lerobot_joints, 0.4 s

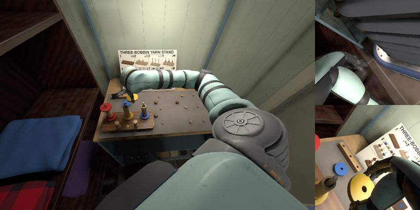R joints 57 53 -51 122 82 -122 125, 469 -173 1024, 0 0 -100, 97 -26 0, 50, tips 13 9 104, 20 71 105, 5 72 105. L joints -16 14 -31 42 -37 3 38, 39 247 466, -25 13 -96, -85 44 28, 81, tips 13 10 103, 18 -89 104, 3 -90 105. Torso joints 312. Base. Head -36 48. Camera 86 -46 1436, 50 -39 -77, -58 -81 4
{"right_j1.pos": 57.2, "right_j2.pos": 52.8, "right_j3.pos": -50.5, "right_j4.pos": 121.9, "right_j5.pos": 81.6, "right_j6.pos": -121.9, "right_j7.pos": 124.8, "right_grip.pos": 62, "right_thumb_x.pos": 12.7, "right_thumb_y.pos": 9.1, "right_thumb_z.pos": 104.4, "right_index_x.pos": 20.4, "right_index_y.pos": 71.0, "right_index_z.pos": 105.1, "right_middle_x.pos": 5.4, "right_middle_y.pos": 72.0, "right_middle_z.pos": 105.3, "left_j1.pos": -15.9, "left_j2.pos": 14.1, "left_j3.pos": -31.3, "left_j4.pos": 41.8, "left_j5.pos": -37.0, "left_j6.pos": 3.4, "left_j7.pos": 38.0, "left_grip.pos": 100, "left_thumb_x.pos": 12.7, "left_thumb_y.pos": 10.4, "left_thumb_z.pos": 103.3, "left_index_x.pos": 17.8, "left_index_y.pos": -89.0, "left_index_z.pos": 104.3, "left_middle_x.pos": 3.4, "left_middle_y.pos": -89.5, "left_middle_z.pos": 105.2, "t1.pos": 311.6, "forward.pos": 0.0, "left.pos": 0.0, "turn_left.pos": 0.0, "pan.pos": -35.6, "tilt.pos": 47.9}

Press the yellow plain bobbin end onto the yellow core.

{"right_j1.pos": 57.8, "right_j2.pos": 52.4, "right_j3.pos": -51.0, "right_j4.pos": 121.8, "right_j5.pos": 82.2, "right_j6.pos": -122.8, "right_j7.pos": 125.9, "right_grip.pos": 43, "right_thumb_x.pos": 13.7, "right_thumb_y.pos": 28.2, "right_thumb_z.pos": 101.4, "right_index_x.pos": 19.1, "right_index_y.pos": 61.2, "right_index_z.pos": 104.4, "right_middle_x.pos": 5.4, "right_middle_y.pos": 61.2, "right_middle_z.pos": 103.5, "left_j1.pos": -15.9, "left_j2.pos": 14.1, "left_j3.pos": -31.2, "left_j4.pos": 41.7, "left_j5.pos": -37.0, "left_j6.pos": 3.5, "left_j7.pos": 37.9, "left_grip.pos": 100, "left_thumb_x.pos": 12.7, "left_thumb_y.pos": 10.3, "left_thumb_z.pos": 103.3, "left_index_x.pos": 17.8, "left_index_y.pos": -89.0, "left_index_z.pos": 104.3, "left_middle_x.pos": 3.4, "left_middle_y.pos": -89.5, "left_middle_z.pos": 105.2, "t1.pos": 311.6, "forward.pos": -0.2, "left.pos": -0.1, "turn_left.pos": 0.0, "pan.pos": -35.5, "tilt.pos": 47.9}
